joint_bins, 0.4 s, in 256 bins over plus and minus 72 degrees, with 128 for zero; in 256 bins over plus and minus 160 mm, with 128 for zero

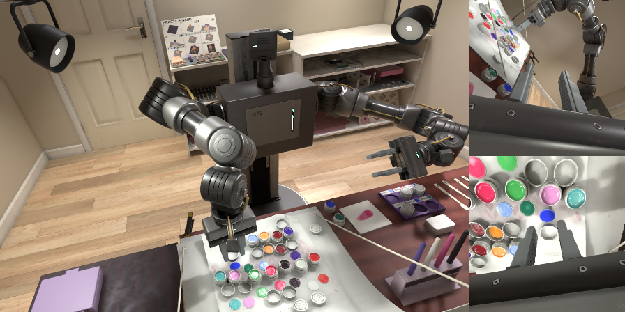R joints 130 20 -137 77 -69 43 -46, 603 -291 49, 0 1 -100, 9 -100 -1, 30. L joints 74 50 -58 102 -27 41 127, 538 123 151, -3 -100 -1, -71 2 71, 37. Torso joints 402. Base. Camera 1029 -355 623, -81 17 -57, 26 96 -8

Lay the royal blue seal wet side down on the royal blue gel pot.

128 128 128 128 128 128 128 70 128 128 128 128 128 128 128 86 128 128 128 128
